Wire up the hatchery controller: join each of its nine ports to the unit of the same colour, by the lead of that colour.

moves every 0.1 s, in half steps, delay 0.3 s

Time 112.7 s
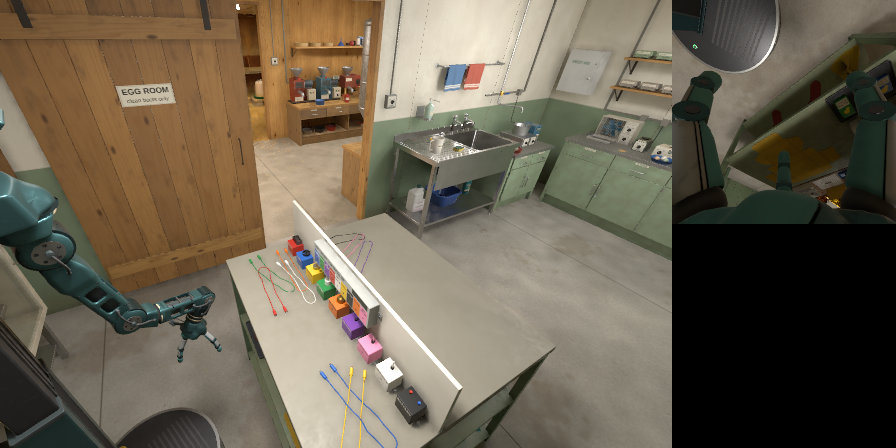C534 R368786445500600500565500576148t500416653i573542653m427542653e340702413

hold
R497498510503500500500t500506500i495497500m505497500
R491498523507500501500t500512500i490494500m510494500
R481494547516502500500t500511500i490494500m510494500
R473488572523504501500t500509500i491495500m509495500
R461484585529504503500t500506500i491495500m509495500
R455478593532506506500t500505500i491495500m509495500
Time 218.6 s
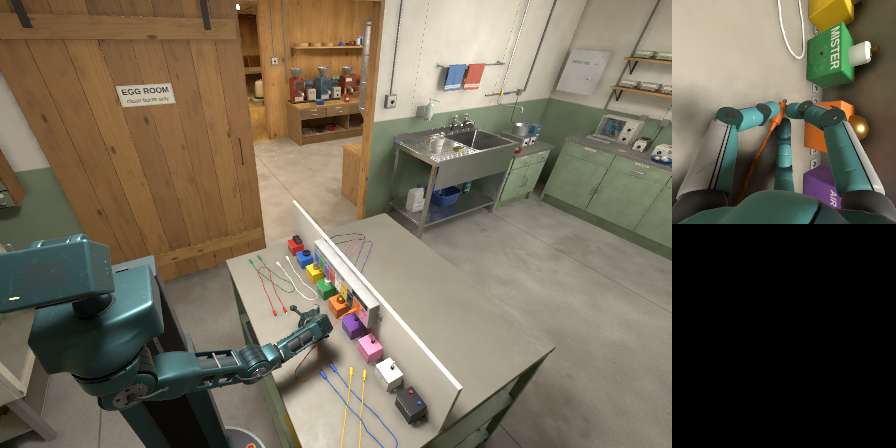C534 R488766469517557580591459510010t500485652i509505650m487507652e442720384

R500484500i501501501
R500482500
R500476500m502498499
R500468500
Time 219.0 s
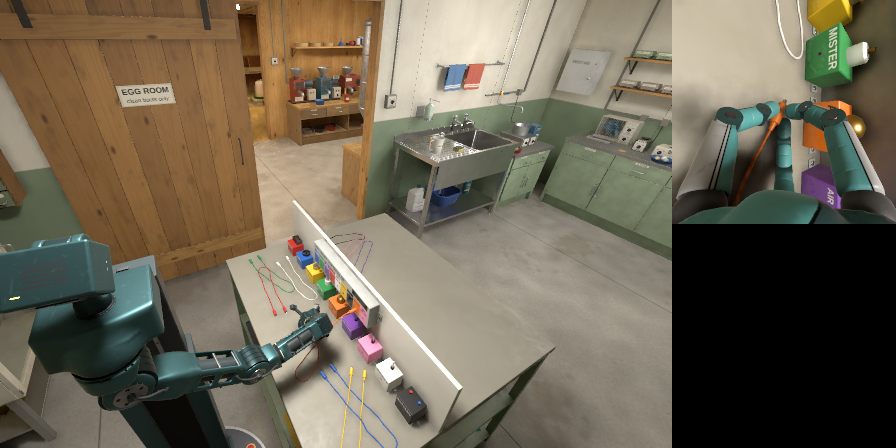C534 R488764469517558580591459510011t500485652i509505650m487507652e442721384

R500456500
R499448502500502500500
R500450503500510500500
R500462506500518500500
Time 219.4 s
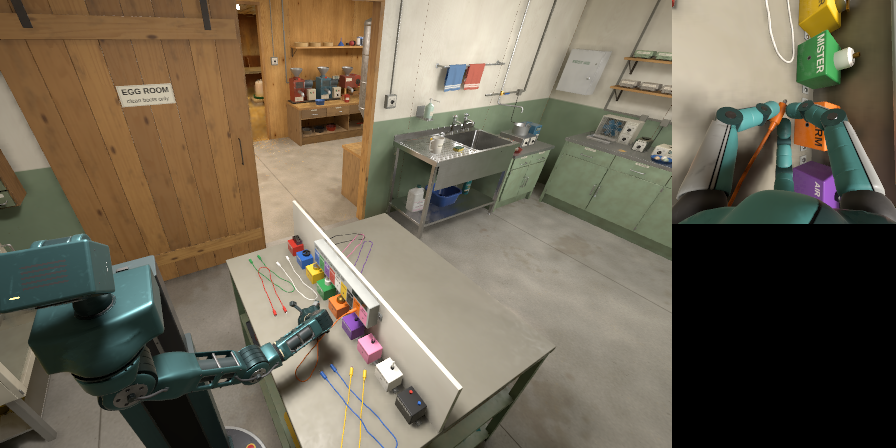C534 R488759469517558580591459510011t500485652i510506651m487507652e442721384

R501476508500526500500
R504486511500532500500
R504492511500536500500
R504492511501538498500
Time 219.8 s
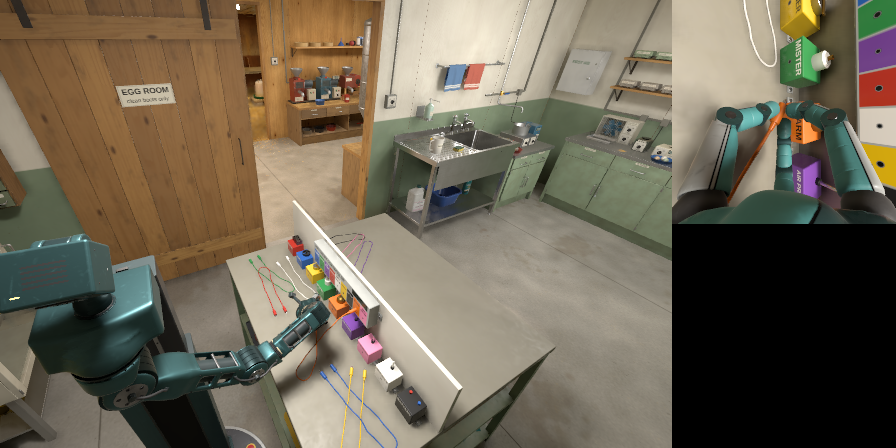C534 R488749470527558577591459499011t500485652i510506651m487507652e439723384

R502494510503538500500
R502494513503538500500
R502496513500538500500
R504496511500538500500
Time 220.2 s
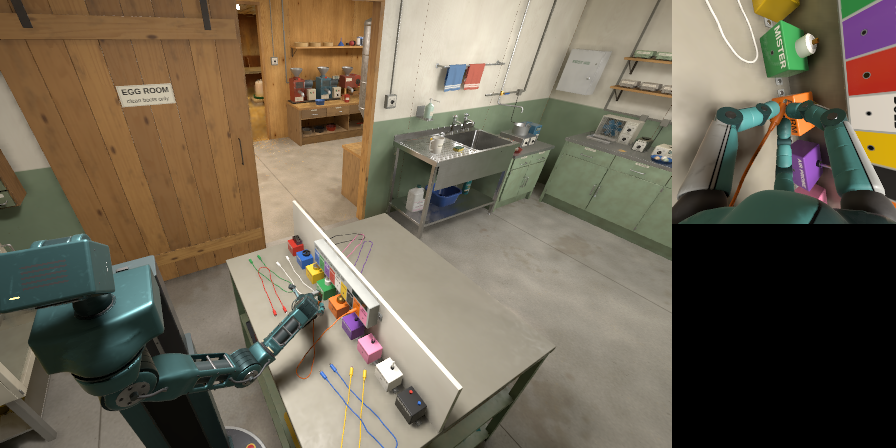C534 R490748472547558567588459474011t500485652i510506651m487507652e433727385

R504496511500538500500
R502496513500536500500
R504494511500530500500
R502496507500524500500
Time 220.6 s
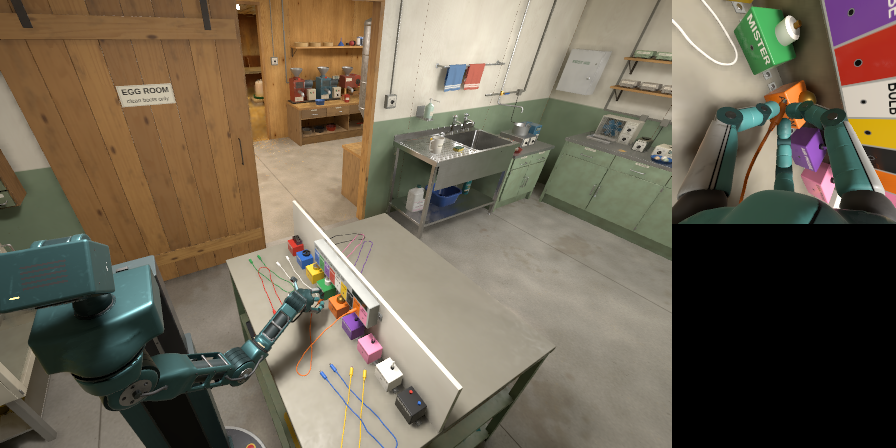C534 R491747474563558552577459451011t500485652i510506651m487507652e427729388

R502498504501514498500
Rt500503499m502497499
Rm502497499
Rm502497499
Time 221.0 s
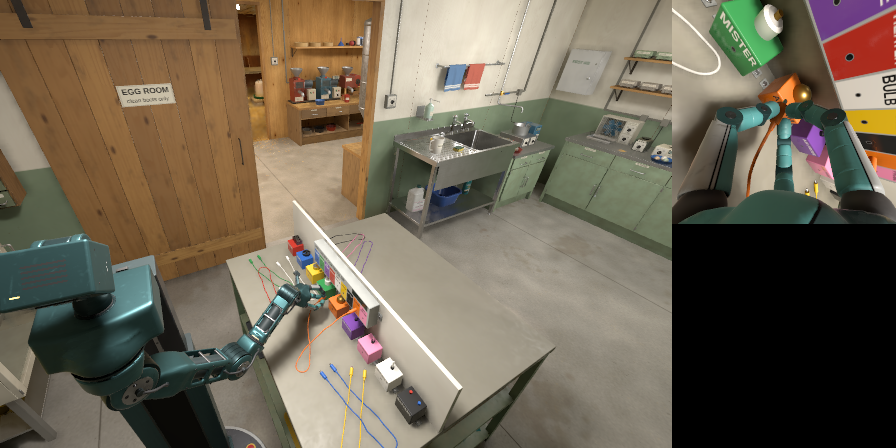C534 R492746476572557540567459438011t500485652i510506651m487507652e425728392

Rm503497499
Rm503497499
Rm503497499
Rm503497498
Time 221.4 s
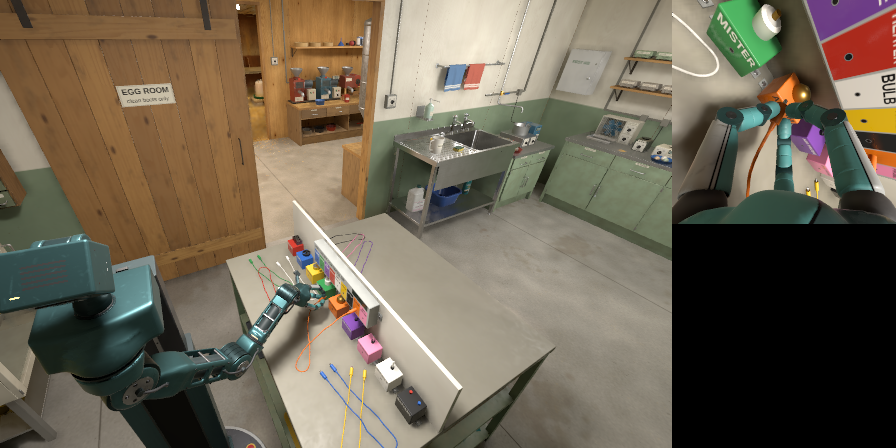C534 R492746476572557540567459438011t500485652i510506651m487508652e425728392

Rm503497498
R506500502m503497498
R513502506497500500500m503497499
R524504512m503497499
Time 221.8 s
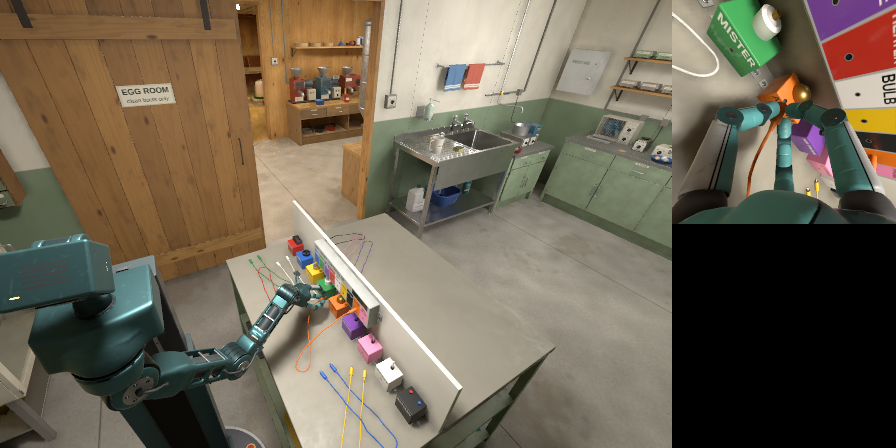C534 R492746476572557540567459438011t500485652i510506651m487507652e425728391

R531508516500500500500m503497499
R530510515m503497498
R522510511m503497498
R513506509m503497498
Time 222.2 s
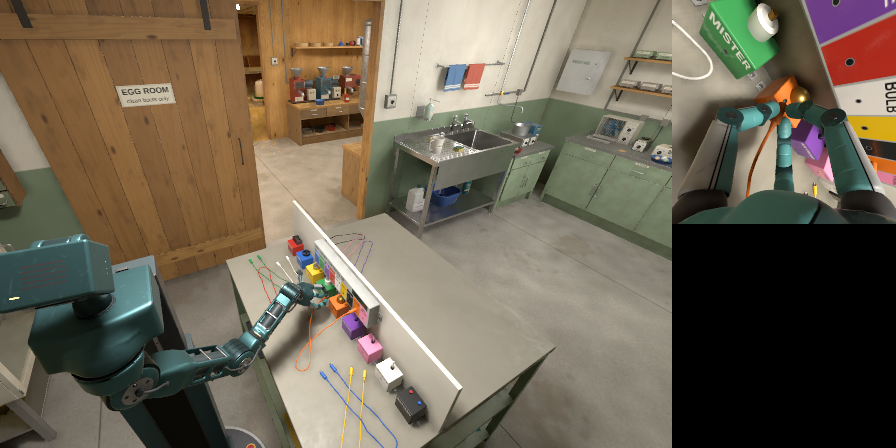C534 R495747477572558539567459438011t500485652i510506651m487508653e427725393

R507506504m503497498
R502506501m503497498
R500508500m502497499
R500510500m502497499
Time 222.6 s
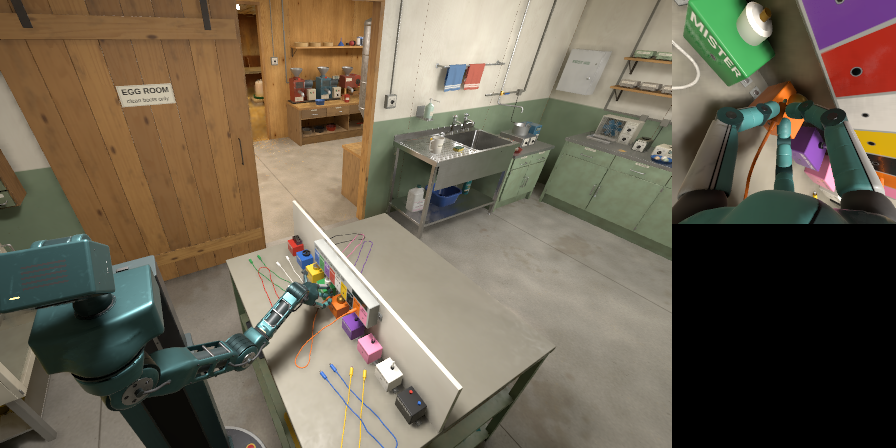C534 R500749480572558539567459438011t500485652i510506651m487507652e430721395

R500508500m502497499
R498506499m503496498
Rm503496498
Rm502496498
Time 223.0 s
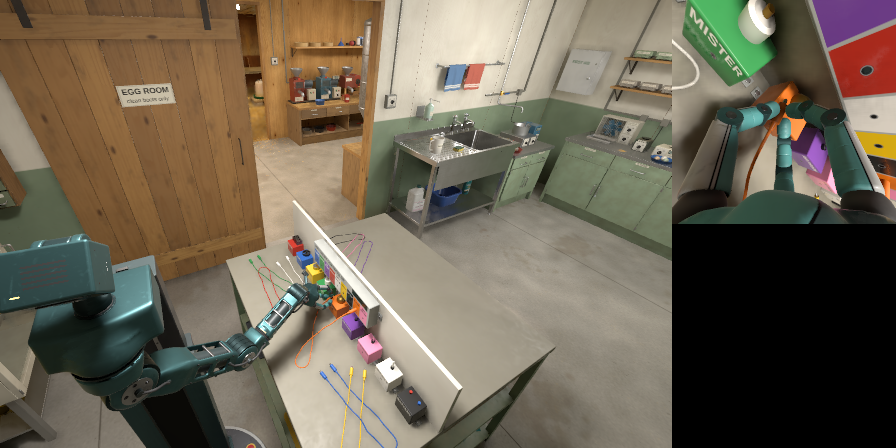C534 R500751480572557540567459438011t500485652i510506651m487508653e430721395

Rt500502499m502497499
R498506499t500501500m501499500
R497508497t500499500m499500500
R497510497t500498500i501501500m499501500
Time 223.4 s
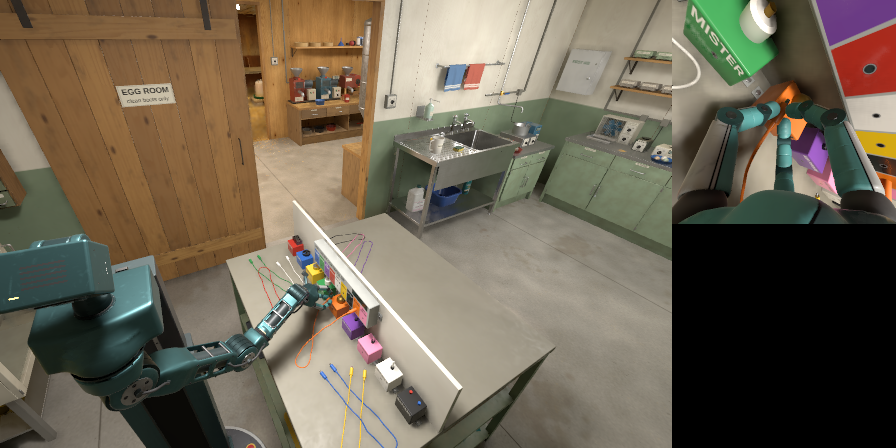C534 R500751480572557540567459438011t500485652i510506651m487507652e430722395

R497512497i502501500m498501500
R496512499
R496508499
hold
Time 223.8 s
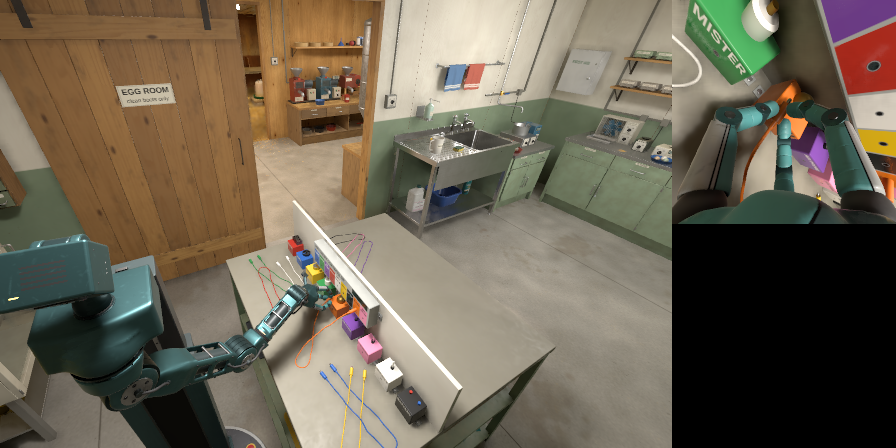C534 R499752479572557540567459438014t500483652i512507651m486508652e429723394

Ri498499499
hold
Ri497498498
Ri496498498
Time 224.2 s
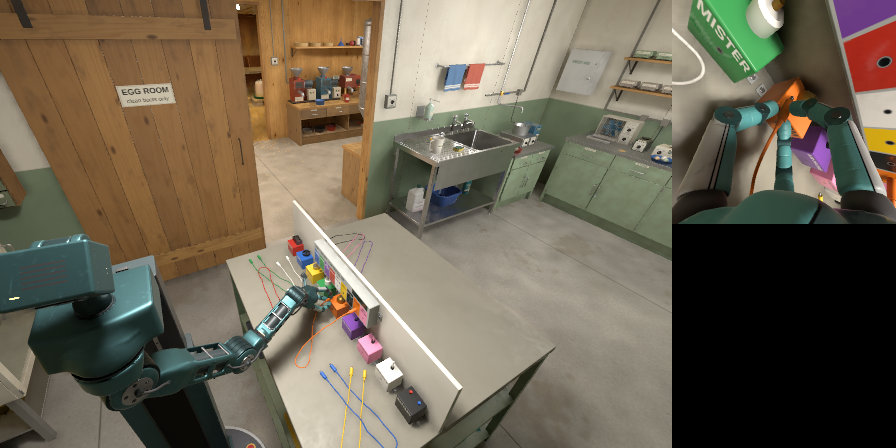C534 R499753479572557540567459438017t500483652i514508652m485509652e429723394

hold
Ri495497498
Rt500502500i501500500m502499500
R500500500t500504501i501501501m504497500
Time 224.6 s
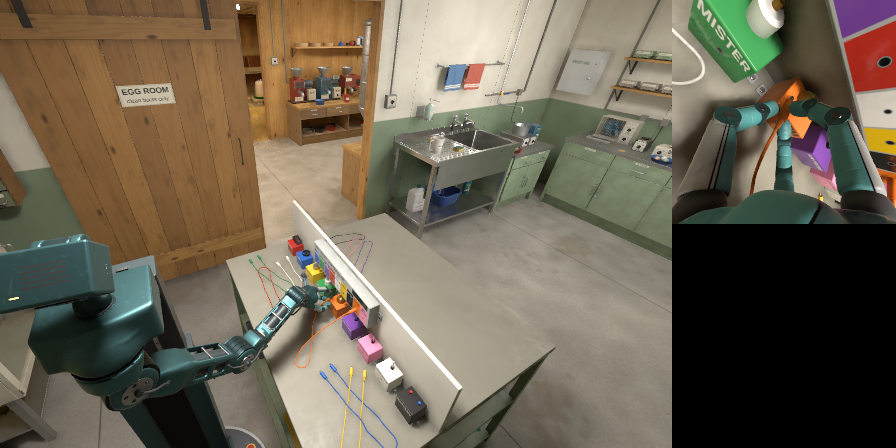C534 R499753479572557540567459438017t500483652i514508651m485509652e429723394

Ri502501501
R500498500t500505500m505497500
Rt500502499i499499500m502499499
R500496500t500507496i491495496m509495495
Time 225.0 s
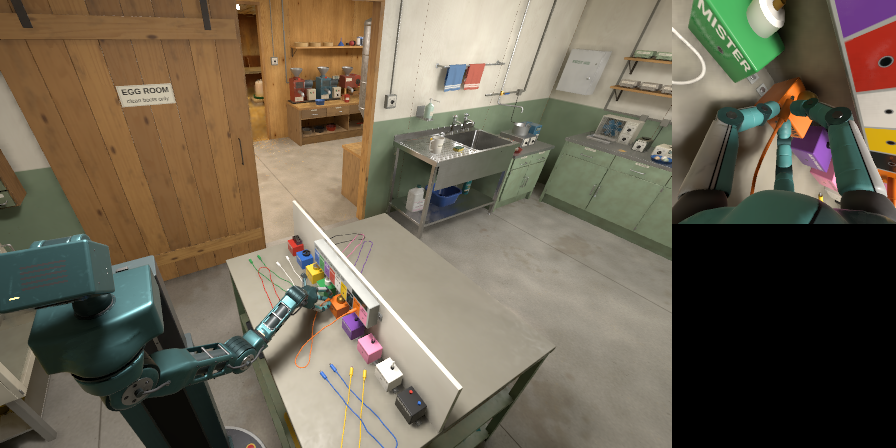C534 R499753479572558540567459438014t500486653i516509652m488507653e429723394

R498494499t500510494i485492492m514492491
R497492497t500511494i486492492m514492491
R491490495
R482488490
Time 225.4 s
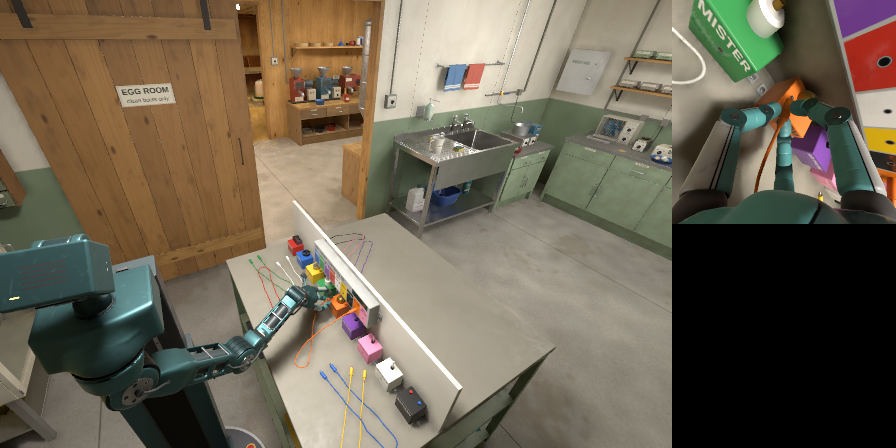C534 R498752479572557540567459438010t500488652i514508652m490506652e429723394

R472486487m512493493
R462492480
R460496479
R475500484t500511494i487492492m513493492
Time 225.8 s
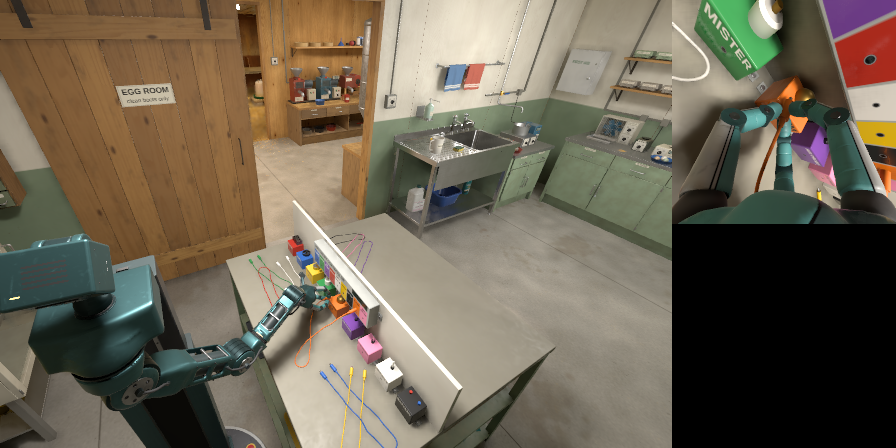C534 R495750477572558540567459438009t500488652i513508651m490506651e427726392

Rt500510495i488493493m512493493
hold
hold
hold
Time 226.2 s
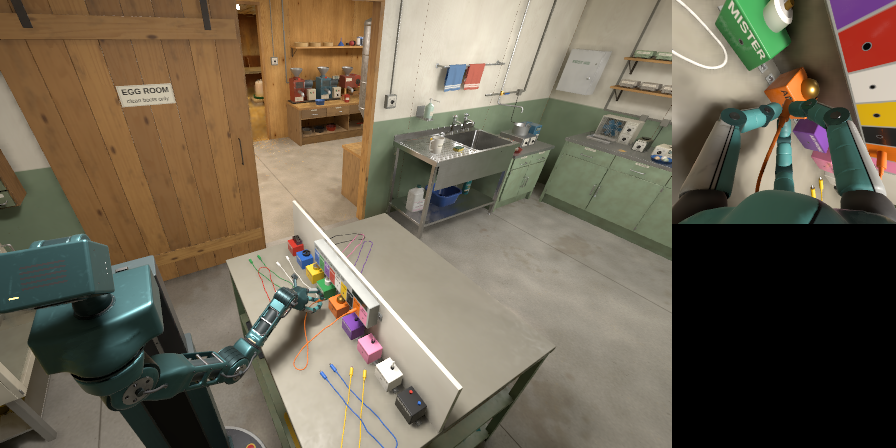C534 R489749474572557540567459438009t500488652i513508651m490506651e423730390

hold
R501518493505500491500t500516491i480488487m519489487
R505538485510500482500t500522486i473484480m526485480
R508548481512500476500t500524485i471483478m528484478
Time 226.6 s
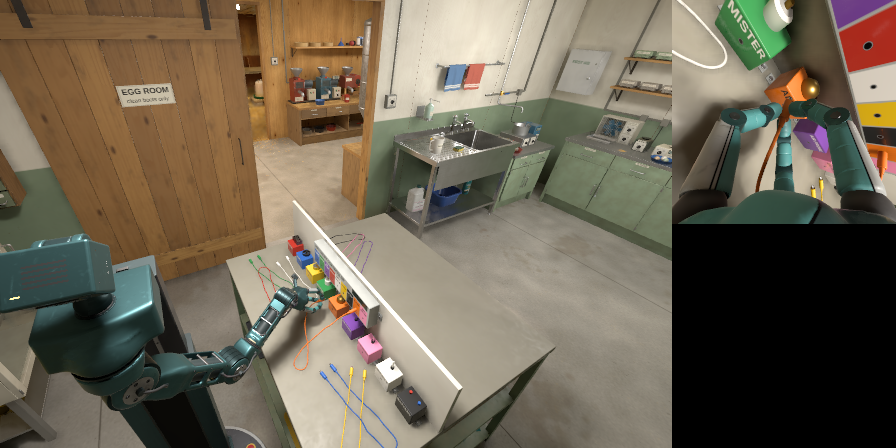C534 R490750474572557540567459438009t500488652i513508651m490506651e423730390

R510544479514500475500t500522486i474484480m526485480
R508544481512500476500i474484480
R507540482511500478500i474484480m525486481
R503524490
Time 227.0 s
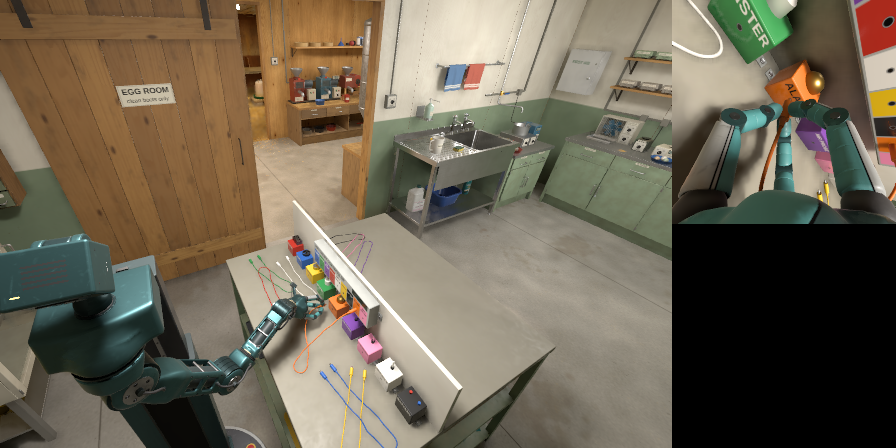C534 R491758471579543544561455435007t500489651i513507651m491505651e418738382

R501510496
R500498500501500498500
hold
hold
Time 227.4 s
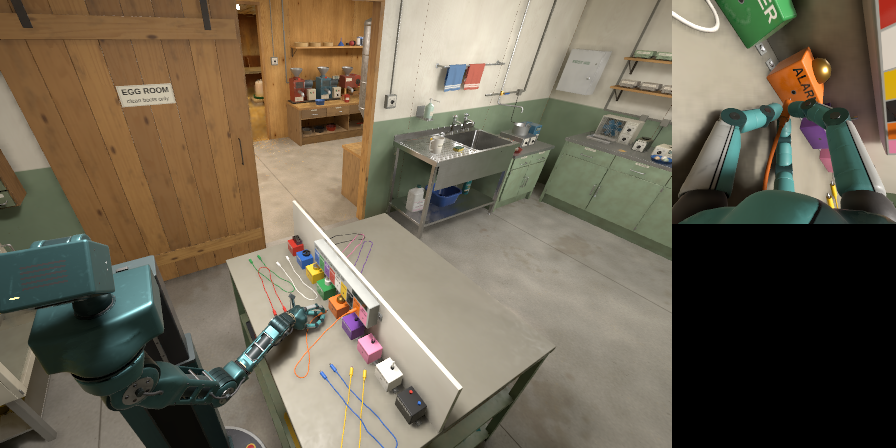C534 R492763469583532546556452432007t500489651i513507651m491505651e415741378

R500500500
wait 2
R503500503500504500500i474484479
R508500506500506500500
R511500509500508500500i474483479
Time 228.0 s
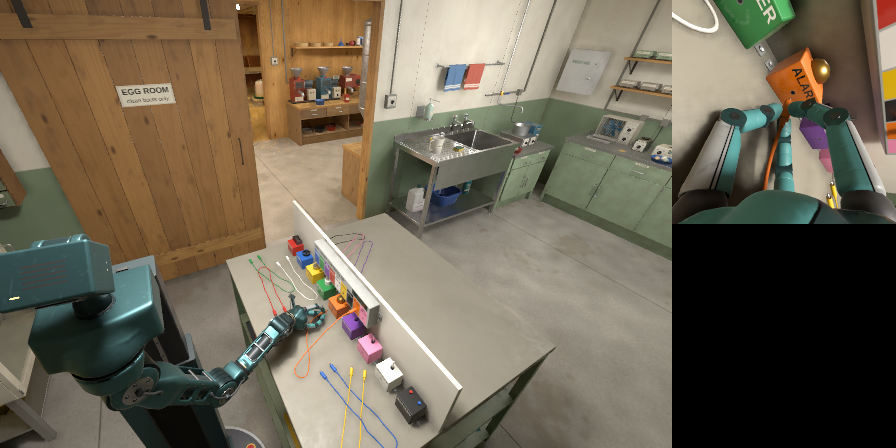C534 R492763469583532546556452432007t500489651i513507651m491505651e415741377

R515502510500510503500
R515502510499510502500i474483479
R513500509500506500500i474483479
R510500506i474483479
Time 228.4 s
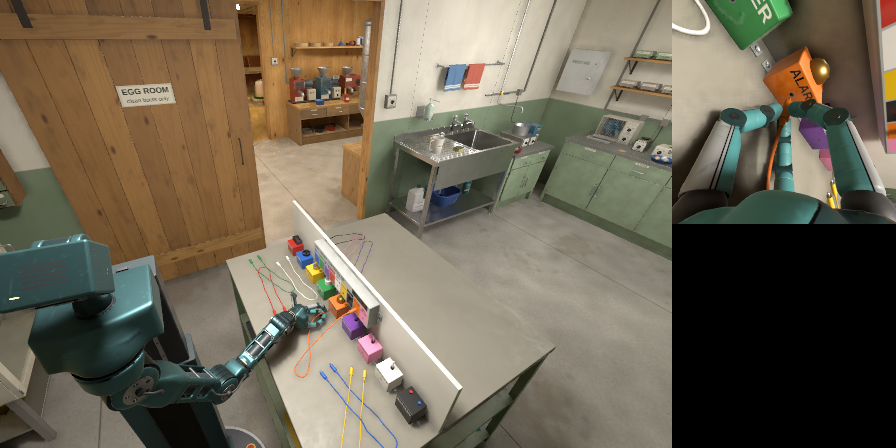C534 R495763470585533541552453429007t500489651i512507651m491505651e416739380

R509500505i474483479
R507498504i474483479
R507500504t500523485i472482477m527485479
Rt500526483i469480473m530483475
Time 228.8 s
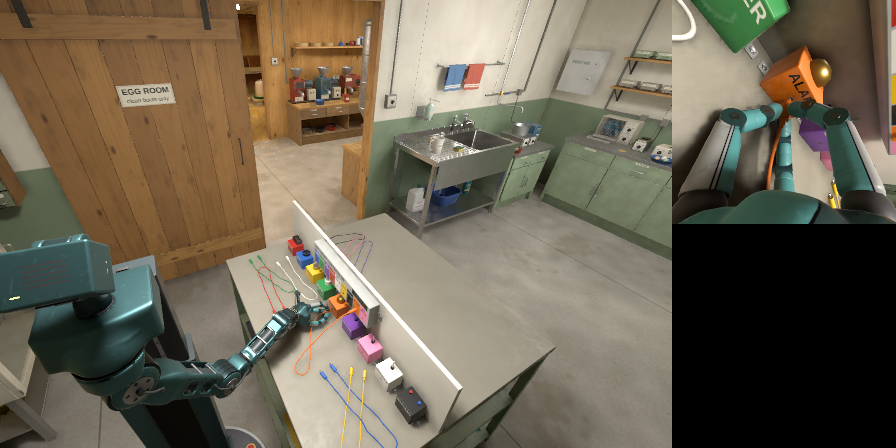C534 R497764471586533538550452428007t500489651i512507651m491505651e417737383

Rt500529480i466479469m533481471
R503500503t500530478i465478466m534480469
Ri465478466
Ri465478466
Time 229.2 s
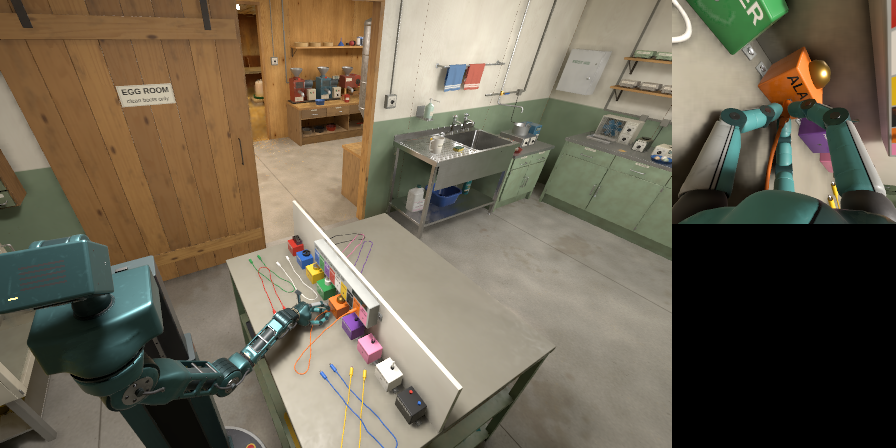C534 R498763472586532538550453427007t500489651i512507651m491505651e418737383

R506502502501500498500i465478467
R507502504502500494500i465478467
R509502505502500494500i465478466
R510500506t501529479i465478466
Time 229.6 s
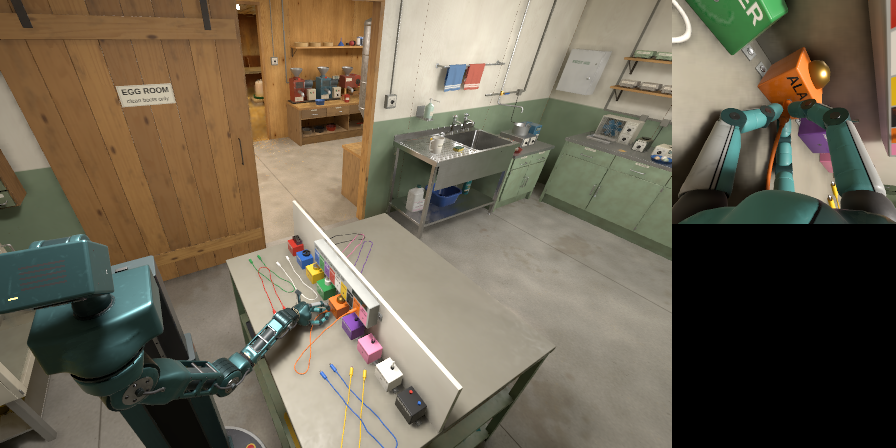C534 R498763472587532538550453427006t500490651i512507651m491505650e418737383

R515500507503500497500i465478466
R518500510504500495500i465478466
R519500511502500494500t501529479i465478466m533481470
R519500511502500494500i465480469m535480467
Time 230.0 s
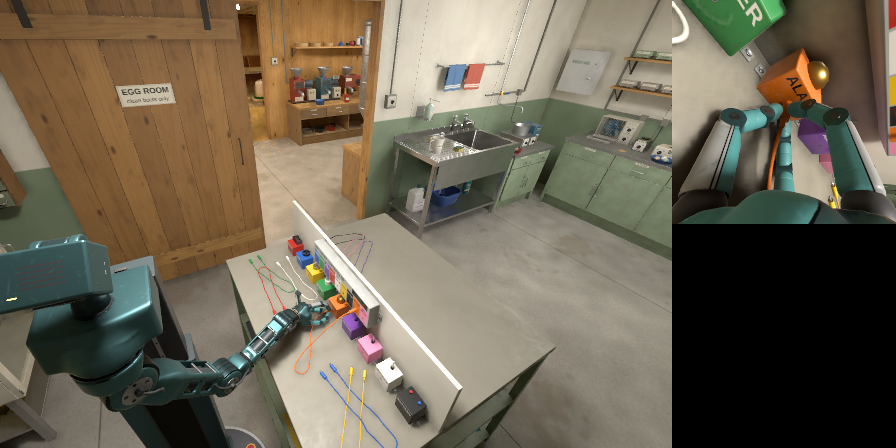C534 R499764472588529539548452426006t500490651i512507651m491505650e418736384

R522500511502500494500
R524500512
hold
R524498512
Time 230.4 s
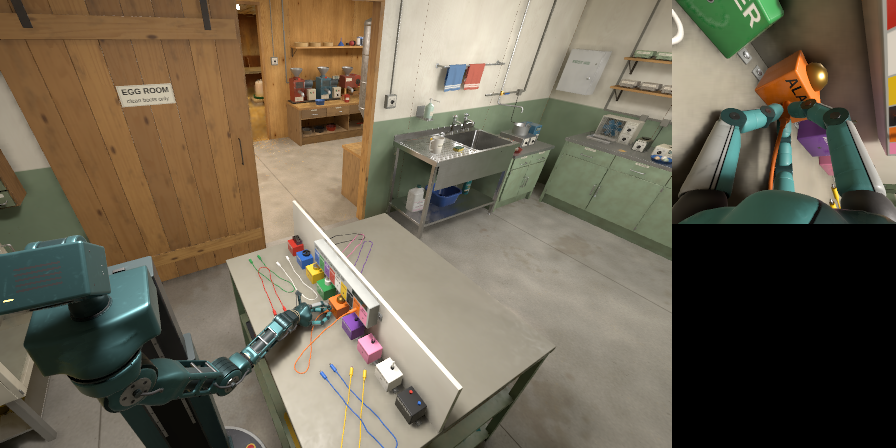C534 R499764473589525539546452426006t500490650i512507650m491505650e419736384

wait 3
R516498509
R509498505
R506498502
R502498501t500528480m534480468
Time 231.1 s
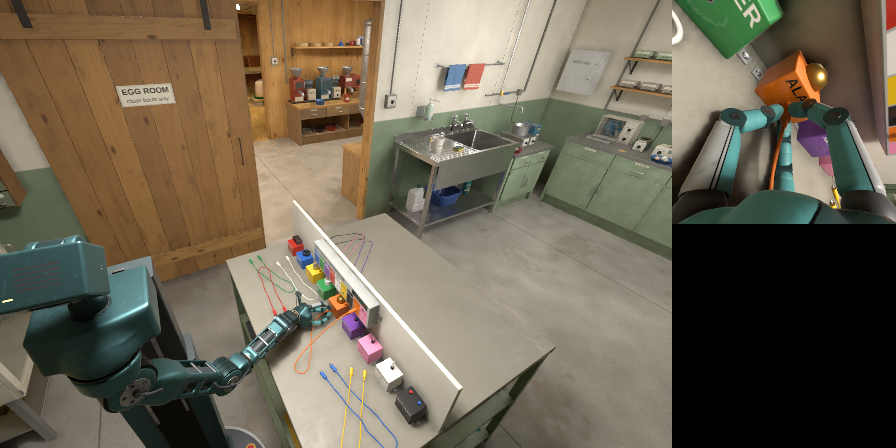C534 R499764473589524539546452425006t500491650i512507650m491505650e419736384

Rt500520487i472484479m526485478
Rt500503497i490494494m508496494
Rt500491502i503502501m493504502
Rt500490502i505503501m491505502
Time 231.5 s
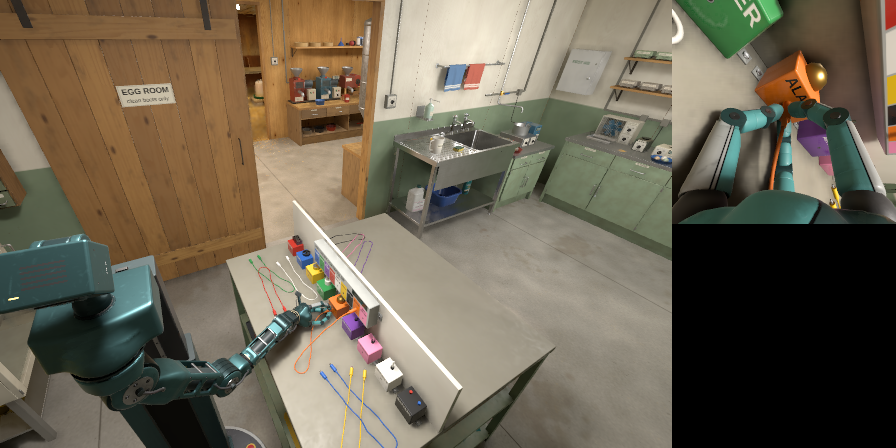C534 R499764472589524539546452425006t500490650i512507651m491505650e418737383

R502500501t500490503i506503502m490506503
Rt500495501m494503501
Rt500499500i501501500m499501500
Rt500501500
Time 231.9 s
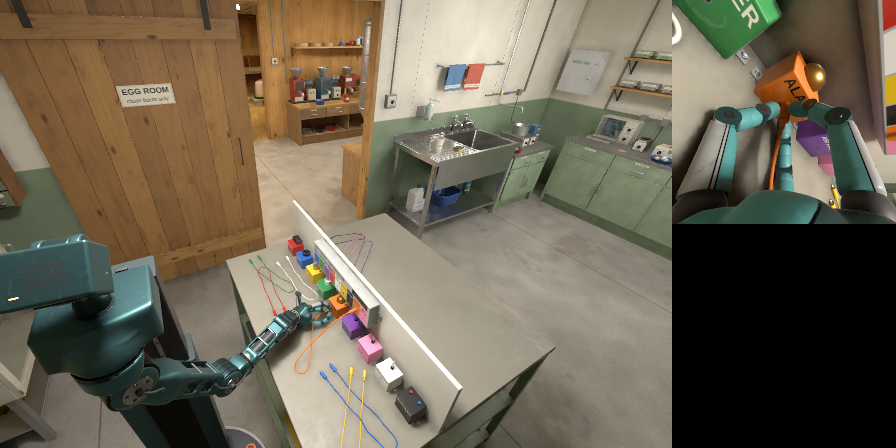C534 R499763473589524539546452425019t500482652i516509651m485509652e418737383

Ri499500500
hold
hold
hold
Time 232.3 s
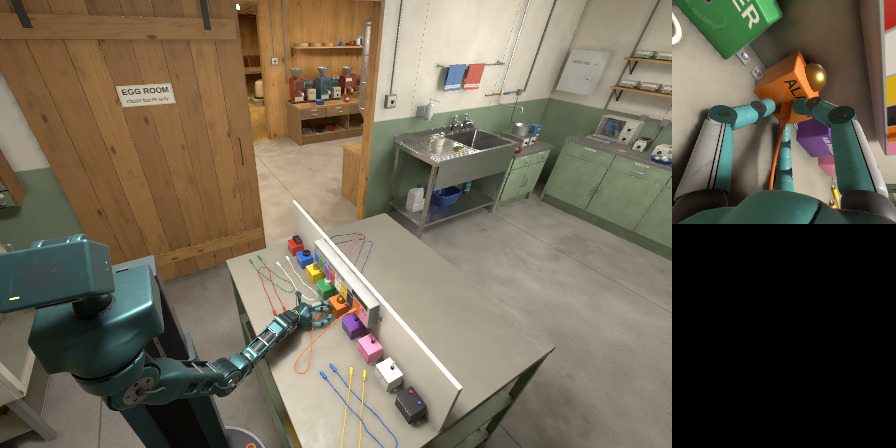C534 R499763473589524539546452425025t500479653i518510652m482510652e418737383

R491492495
R481482492
R475470489
R475460489
R475454489
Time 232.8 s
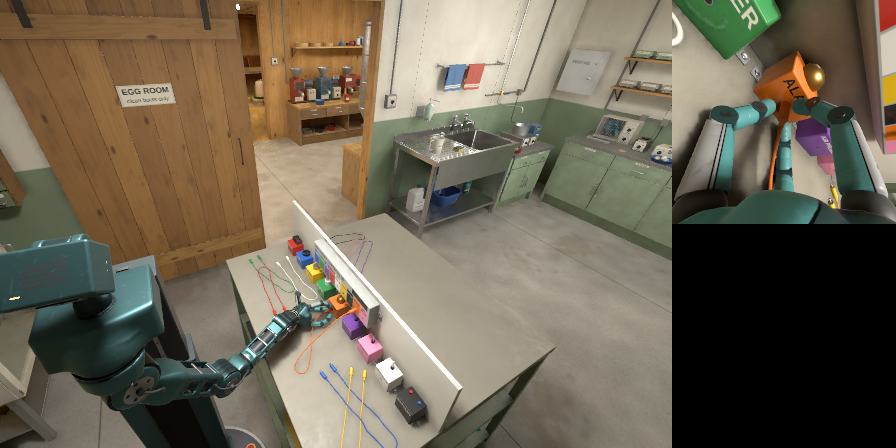C534 R498762472589524539546452425024t500479653i518510652m482510652e416738382

R477454491
R485470493
hold
R500500500
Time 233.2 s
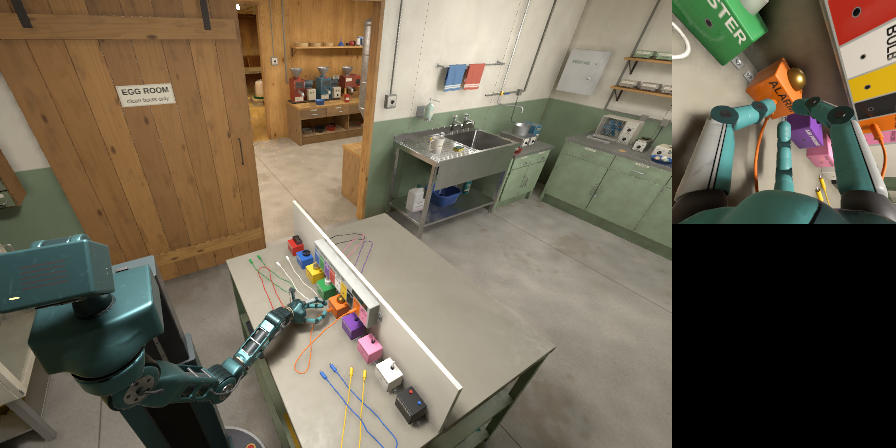C534 R492753469589524539546452425024t500479653i518510652m482510652e413740379

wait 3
Rt500497501i503502501m498501501
Rt500482505i516509505m484509505
Rt500460505i536521505m465520505
Rt500449500i547527500m453527500
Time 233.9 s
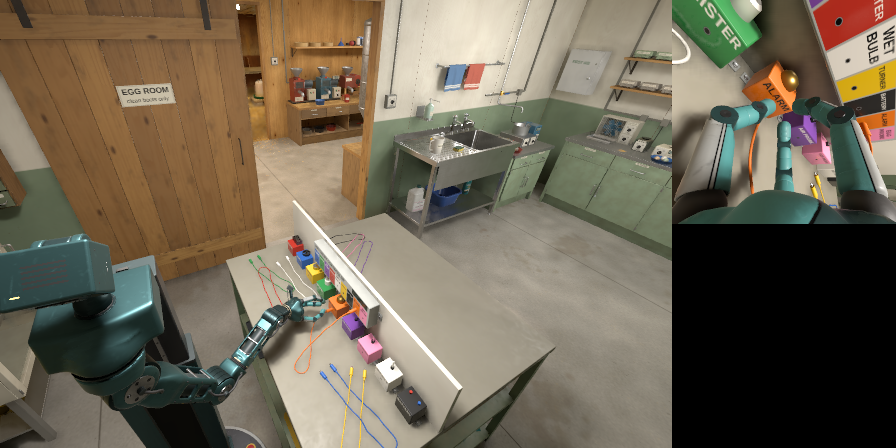C534 R492751469589524539546452425025t500479653i518510653m482510652e413741379

Rt500456495i540523495m460523495
Rt500474494
hold
hold
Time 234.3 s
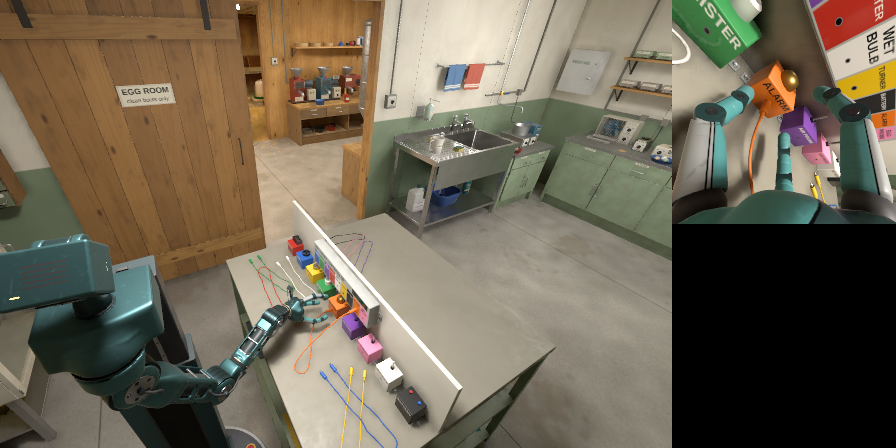C534 R492751469589524539546452425116t500433657i557533658m443533657e413741379

hold
hold
hold
R496488505497498492500t500509500i495497500m505497500
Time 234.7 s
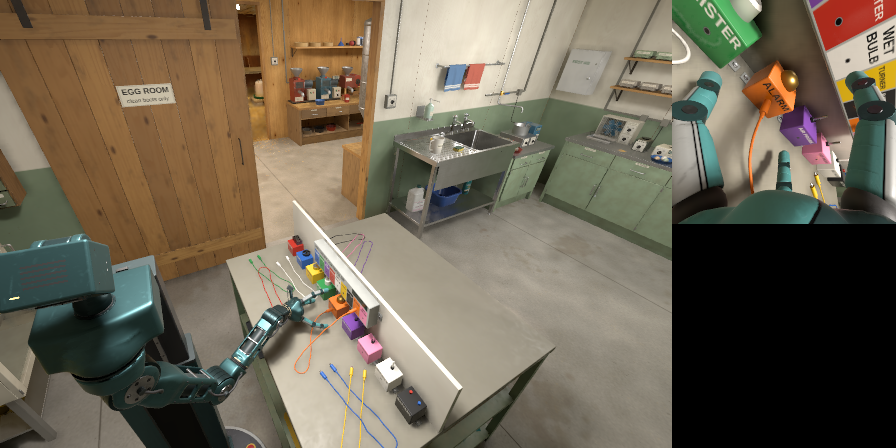C534 R492751469589524539546452425148t500416652i573542653m428542652e413741379

R494476510491494482500t500513500i491495500m510494500
R490466515488490474500t500512500i490494500m510494500
R489460517485486471500t500508500i491495500m510494500
R487456518485486469500t500505500i491495500m510494500
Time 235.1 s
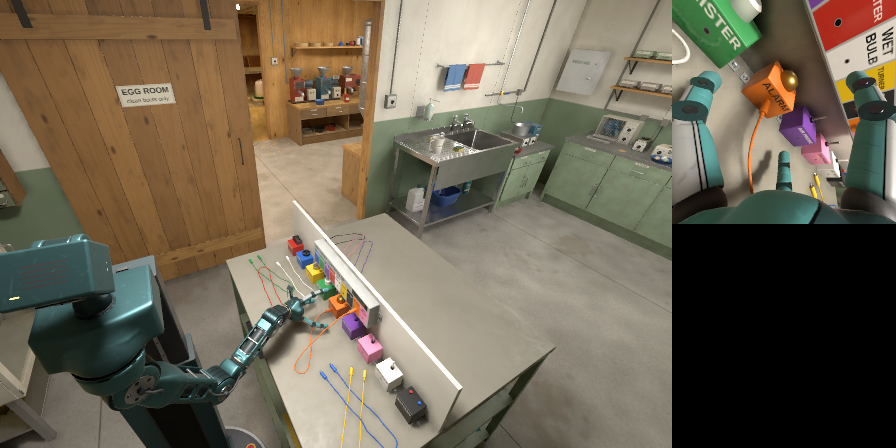C534 R491750470589521540545449427143t500421653i570540653m431540653e412741380

R490454518483486467500t500504500i491495500m510494500
R490456518483488467500t500505500i491495500m510494500
R490456518483488467500t500507500i491495500m510494500
R487456518485486469500t500508500i491495500m510494500
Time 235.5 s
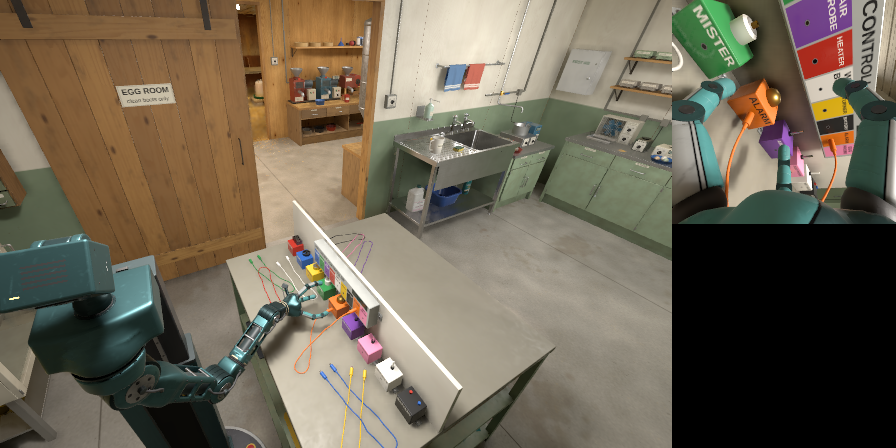C534 R489742473588509546540435436119t500432653i559534653m442533653e411740380

R489454517485486469500t500508500i491495500m510494500
R489456517485486469500t500508500i490494500m510494495
R490456518483488467500t500508500i490494495m510494490
R490456518483488467500t500508500i490494490m510494486
